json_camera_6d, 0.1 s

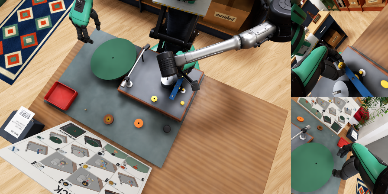R -204 -248 657, 6 29 95, -47 85 -23, 48, tips 15 15 125, 24 79 126, 7 79 125, -10 40 66, -21 39 59. L 157 -99 699, 4 30 95, -72 67 -18, 17, tips 16 -28 124, 24 -62 126, 6 -59 125, -10 -42 56, -22 -42 51. Base. Camera 1588, -6 -30 -95
{"right": {"position": [-0.204, -0.248, 0.657], "rotation": [0.882, 0.431, -0.190, -0.466, 0.854, -0.231], "gripper": 0.048, "thumb": [0.015, 0.015, 0.125], "index": [0.024, 0.079, 0.126], "middle": [0.007, 0.079, 0.125], "ring": [-0.010, 0.040, 0.066], "little": [-0.021, 0.039, 0.059]}, "left": {"position": [0.157, -0.099, 0.699], "rotation": [0.696, 0.677, -0.239, -0.717, 0.674, -0.180], "gripper": 0.017, "thumb": [0.016, -0.028, 0.124], "index": [0.024, -0.062, 0.126], "middle": [0.006, -0.059, 0.125], "ring": [-0.010, -0.042, 0.056], "little": [-0.022, -0.042, 0.051]}, "base": [0.000, 0.000, 0.000]}

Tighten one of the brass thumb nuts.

{"right": {"position": [-0.204, -0.248, 0.657], "rotation": [0.882, 0.430, -0.191, -0.466, 0.854, -0.231], "gripper": 0.049, "thumb": [0.015, 0.015, 0.125], "index": [0.024, 0.079, 0.126], "middle": [0.006, 0.080, 0.125], "ring": [-0.010, 0.040, 0.066], "little": [-0.021, 0.039, 0.059]}, "left": {"position": [0.156, -0.098, 0.699], "rotation": [0.278, 0.911, -0.305, -0.959, 0.279, -0.040], "gripper": 0.002, "thumb": [0.015, -0.040, 0.121], "index": [0.022, -0.054, 0.123], "middle": [0.006, -0.052, 0.123], "ring": [-0.011, -0.043, 0.056], "little": [-0.021, -0.041, 0.052]}, "base": [0.000, 0.000, 0.000]}
